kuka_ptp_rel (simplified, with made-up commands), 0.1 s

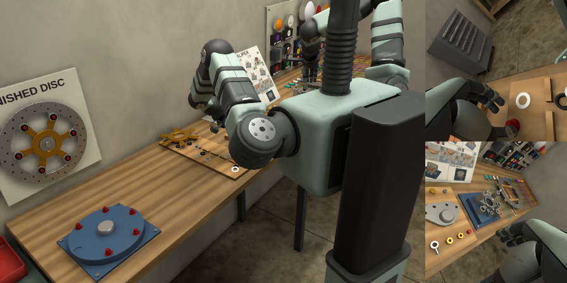R joints 157 27 31 122 70 -10 31, 454 -302 1068, 0 1 -100, 62 -79 -1, 81, tips 13 -10 103, 18 89 104, 3 90 105, -11 90 102. L joints 123 -12 -3 90 -55 -33 -79, 432 23 895, -1 1 -100, 46 89 0, 30, tips 13 -18 105, 20 -61 105, 5 -60 105, -8 -34 55. Torso joints 723. Base. Camera -442 571 1511, 78 -39 -49, -48 -87 -8

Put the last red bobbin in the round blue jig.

L: PTP_REL {A1 -0.53, A2 0.10, A3 0.06, A4 -0.71, A5 0.09, A6 -0.17, A7 0.15}
L: GRIP(29.4)
